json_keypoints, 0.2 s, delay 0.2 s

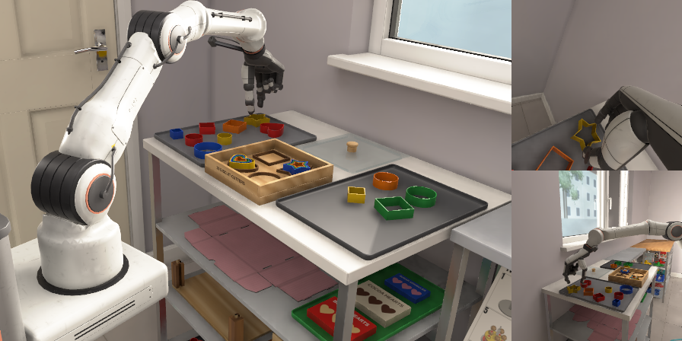R 848 207 919, 0 -1 -100, 96 29 0, 34, tips 21 28 176, 21 105 178, 9 62 105, -14 57 94, -30 56 84. Base. Camera -435 -804 1391, 72 57 -39, 63 -78 3
{"arm": {"points": [847.9, 208.3, 1039.3, 821.6, 199.3, 919.5, 873.7, 215.2, 919.2], "thumb": [20.9, 27.7, 176.3], "index": [21.4, 105.3, 178.0], "middle": [9.0, 61.6, 105.1], "ring": [-13.9, 56.9, 93.8], "little": [-30.0, 55.8, 84.4]}, "base": [0.0, 0.0, 0.000]}

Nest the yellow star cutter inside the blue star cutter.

{"arm": {"points": [856.0, 218.6, 1030.8, 832.0, 211.6, 910.3, 883.9, 227.9, 911.4], "thumb": [21.0, 26.9, 176.2], "index": [20.9, 105.4, 177.8], "middle": [9.0, 61.6, 104.7], "ring": [-14.0, 57.3, 93.2], "little": [-29.7, 55.8, 84.3]}, "base": [-0.1, 0.0, 0.000]}
